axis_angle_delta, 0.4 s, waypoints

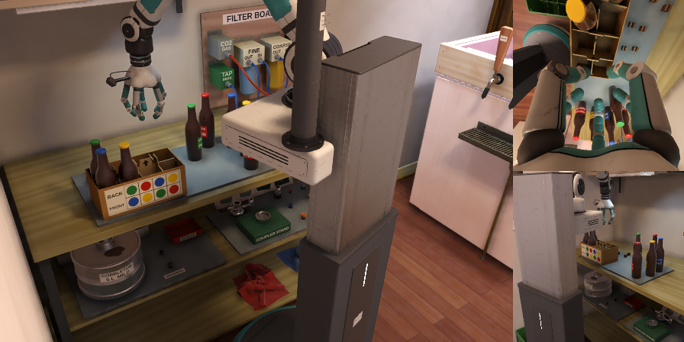R 553 157 290, 0 1 -100, 50 -87 -1, 52, tips 0 -34 147, 32 -11 147, 20 28 146, -20 27 147, -33 -11 147. Base. Camera -579 899 888, 57 -63 -52, -74 -68 1

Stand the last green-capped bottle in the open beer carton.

position: 3.9 -14.5 -1.6; rotation: -0.92 0.39 -0.01 0.5; thumb: 0.0 0.0 0.0; index: 0.0 0.0 0.0; middle: 0.0 0.0 0.0; ring: 0.0 0.0 0.0; little: 0.0 0.0 0.0
base: 0.0 0.0 0.0
